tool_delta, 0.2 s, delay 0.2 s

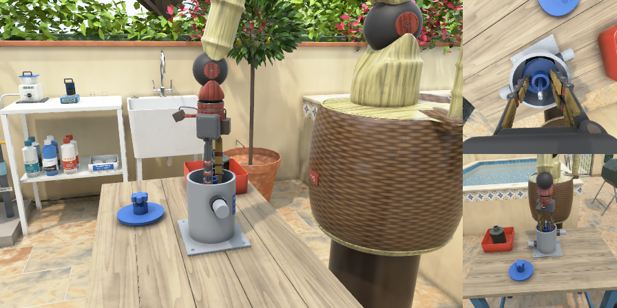R -49 339 855, 0 100 0, 15 0 99, 50. Camera 1291, 0 30 95, 100 0 0

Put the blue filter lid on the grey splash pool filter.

R500501449501502500500
